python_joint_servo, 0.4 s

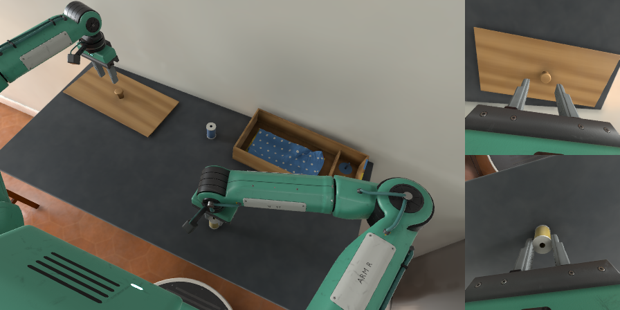R joints 96 20 -102 124 -91 79 -72, 386 -8 901, -1 0 -100, 8 100 0, 30. L joints 102 59 -100 74 96 -91 8, 659 503 991, 1 0 -100, 12 99 0, 46. Torso joints 587. Base. Camera 134 -127 1706, 49 16 -85, 38 -92 5
right.servo_j([1.671, 0.348, -1.772, 2.169, -1.581, 1.374, -1.253])
right.gripper.move(0.030)
left.servo_j([1.774, 1.023, -1.743, 1.300, 1.669, -1.589, 0.147])
left.gripper.move(0.046)
torso.move(0.587)
base.move(0.000, 0.000, 0.000)

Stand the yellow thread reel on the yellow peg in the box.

right.servo_j([1.708, 0.424, -1.753, 2.159, -1.529, 1.393, -1.345])
right.gripper.move(0.026)
left.servo_j([1.773, 1.023, -1.743, 1.301, 1.668, -1.588, 0.149])
torso.move(0.588)
